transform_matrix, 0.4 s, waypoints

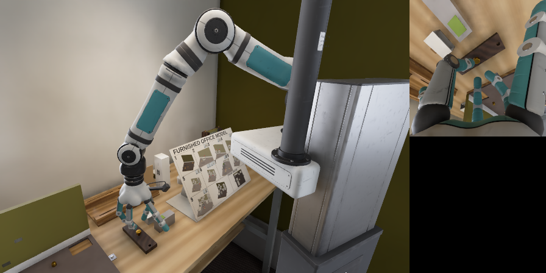R 230 527 879, -1 3 -100, -39 92 3, 31, tips 0 -24 146, 111 -36 131, 14 19 147, -14 19 146, -113 -37 129. Base. Camera -384 571 1387, 85 -40 -33, -42 -91 2
matrix: -0.922 -0.387 -0.013 0.230 -0.387 0.922 0.026 0.527 0.002 0.029 -1.000 0.879; gripper: 0.031; thumb: 0.000 -0.024 0.146; index: 0.111 -0.036 0.131; middle: 0.014 0.019 0.147; ring: -0.014 0.019 0.146; little: -0.113 -0.037 0.129
base: 0.000 0.000 0.000

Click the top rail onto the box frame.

matrix: -0.922 -0.387 -0.012 0.232 -0.387 0.922 0.026 0.527 0.001 0.029 -1.000 0.835; gripper: 0.032; index: 0.113 -0.037 0.129; middle: 0.013 0.018 0.147; little: -0.112 -0.037 0.130
